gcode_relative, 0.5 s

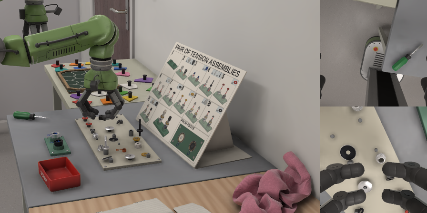R 514 -143 67, -3 3 -100, -92 40 4, 19, tips 18 -17 131, 18 18 130, -18 17 131, -18 -18 131. L 369 198 201, 0 0 -100, 20 -98 0, 126, tips 18 74 147, 18 -74 147, -18 -74 147, -18 74 147. Base. Camera 261 -1535 587, 28 90 -32, 96 -29 2

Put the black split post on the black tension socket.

T1 G91 G1 X55.5 Y-2.8 Z-0.2 A1.5 B-1.3 C35.7 S19.3
